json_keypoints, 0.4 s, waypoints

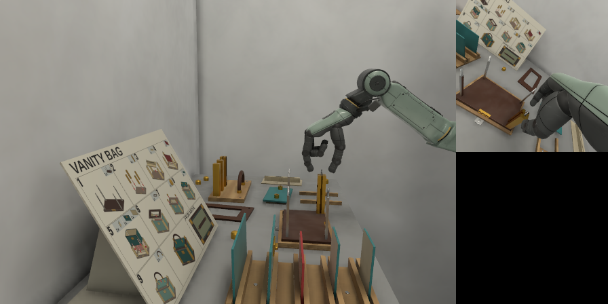R 377 294 155, 1 1 -100, 81 58 1, 22, tips 20 27 149, 20 85 150, 8 52 89, -13 49 80. Base. Camera -140 1135 373, 72 -67 -18, -68 -73 -1
{"arm": {"points": [376.4, 292.2, 274.6, 359.9, 281.7, 154.3, 394.2, 306.2, 154.9], "thumb": [19.8, 27.2, 148.5], "index": [19.7, 85.0, 150.2], "middle": [8.3, 52.0, 88.8], "ring": [-13.4, 48.5, 79.5]}, "base": [0.0, 0.0, 0.000]}

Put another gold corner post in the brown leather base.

{"arm": {"points": [414.7, 297.3, 314.3, 398.4, 286.9, 194.0, 432.5, 311.3, 194.6], "thumb": [19.7, 27.3, 148.5], "index": [19.6, 84.4, 150.2], "middle": [8.3, 52.2, 89.1], "ring": [-13.4, 48.7, 79.1]}, "base": [-0.3, 0.0, 0.000]}
